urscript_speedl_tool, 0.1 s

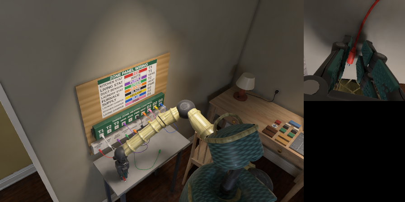R -134 1298 788, 1 100 -2, 87 0 50, 20. Camera 1332, 3 63 78, 100 -5 0

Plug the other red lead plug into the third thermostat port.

speedl(in_tool([0.003, 0.003, 0.020, 0.00, 0.00, 0.00]), a=5)
rq_move(210)
